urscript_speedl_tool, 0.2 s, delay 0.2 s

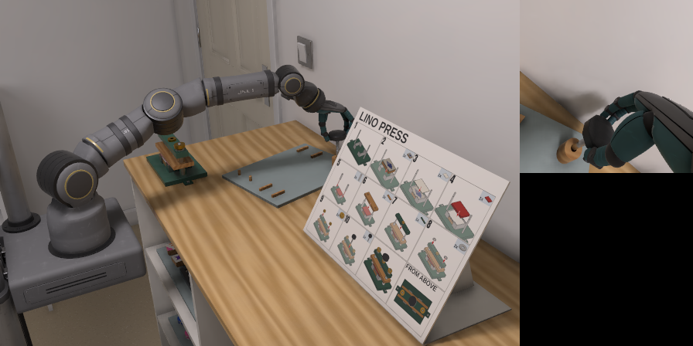R 160 601 1462, 13 99 5, 94 -14 32, 44, tips 13 11 105, 20 67 105, 6 68 105. Base. Camera 1652, -3 43 90, 100 7 0

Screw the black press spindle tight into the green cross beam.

speedl(in_tool([-0.004, -0.002, -0.004, 0.00, 0.00, 0.00]), a=5)
rq_move(163)
set_thumb([0.000, 0.000, 0.000])
set_index([0.000, 0.000, 0.000])
set_middle([0.000, 0.000, 0.000])
set_base([0.000, 0.000, 0.00])
